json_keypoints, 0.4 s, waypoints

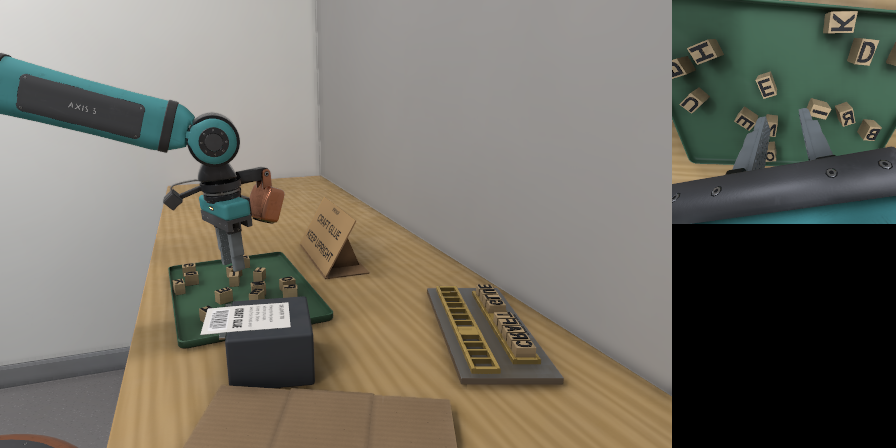R 575 -98 892, 7 1 -100, -19 98 0, 35. Base. Camera 376 -931 1191, 43 86 -27, 89 -45 -2
{"arm": {"points": [566.0, -99.6, 1011.4, 580.3, -125.2, 891.8, 569.6, -71.3, 891.7]}, "base": [0.0, 0.0, 0.000]}

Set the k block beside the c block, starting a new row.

{"arm": {"points": [489.0, -41.2, 993.8, 490.4, -69.2, 873.9, 490.2, -14.3, 873.7]}, "base": [0.1, 0.0, 0.000]}
